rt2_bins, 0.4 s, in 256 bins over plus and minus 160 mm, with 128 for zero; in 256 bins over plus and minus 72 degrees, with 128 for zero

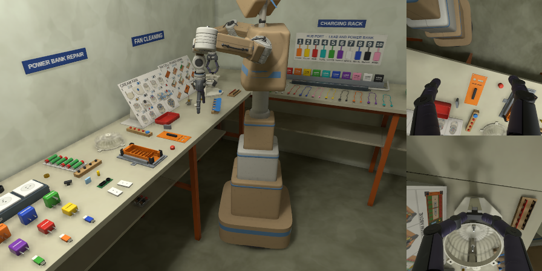R 391 -612 1001, 0 -1 -100, -98 21 0, 25, tips 0 -21 145, 0 21 145. L 314 277 1049, 1 0 -100, 0 100 0, 126, tips 0 75 146, 0 -74 147. Base. Camera 28 1648 1587, 18 -87 -46, -98 -18 -4

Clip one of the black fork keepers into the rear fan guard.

0 128 130 128 128 128 128 234 128 128 128 128 128 128 128 128 128 128 128 128 0 128 128 128 128 128 128 128 128 128
